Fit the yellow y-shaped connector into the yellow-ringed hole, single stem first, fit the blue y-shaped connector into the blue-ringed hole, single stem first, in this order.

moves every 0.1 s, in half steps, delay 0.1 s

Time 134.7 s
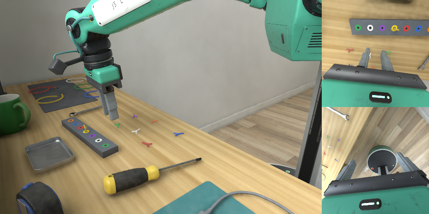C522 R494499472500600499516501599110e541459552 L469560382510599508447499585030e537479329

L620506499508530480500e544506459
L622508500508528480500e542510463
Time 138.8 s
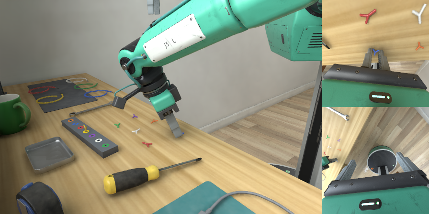C522 R494499472500600499516501599110e540459552 L507574381537593509478499597017e550486317

hold
L502500501500500500496
L502500501500500500509
hold
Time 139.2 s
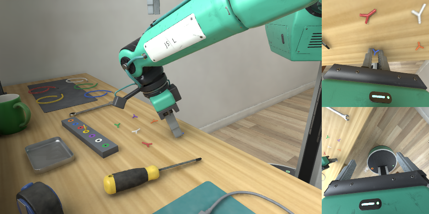C522 R494499472500600499516501599110e540459552 L507574381536593509478499597017e550486317

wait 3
L504492502500500500506
L502480501499500502500
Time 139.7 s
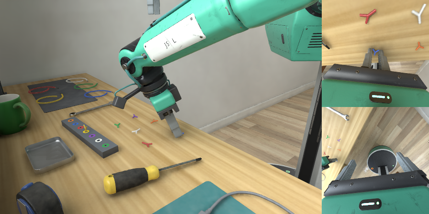C522 R494499472500600499516501599110e540459552 L507574381536593509478499597017e550486317

L492454503496498512500e510478494
L479434505493496523500
